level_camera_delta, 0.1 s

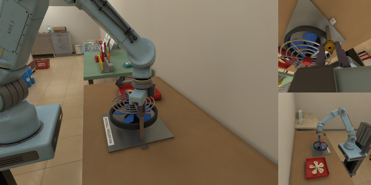R 7 287 491, 0 100 0, -28 0 -96, 25. Base. Camera 429, -1 41 91, 100 2 0

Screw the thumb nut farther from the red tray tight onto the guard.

R505501497500559500491 B500500500
